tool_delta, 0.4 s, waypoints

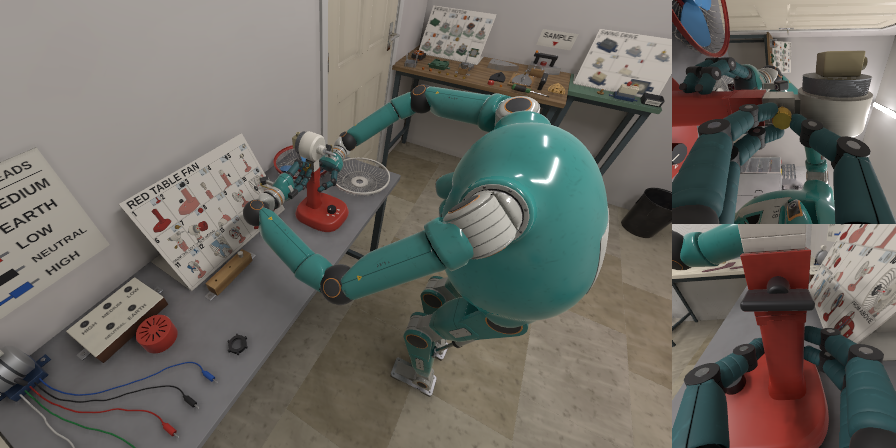R -58 685 854, -49 26 -83, -86 1 51, 33, tips 0 -25 145, 12 25 146, -12 25 146. L -81 583 810, 50 0 87, 6 -100 -4, 6, tips 0 13 144, 12 -14 146, -12 -7 143. Base. Camera 796, 2 71 70, 100 -2 0

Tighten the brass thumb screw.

R500500499500500500485t500522492i500484495m500482494 L499496500501500576494t500476487i500523489m500504499 B500500500
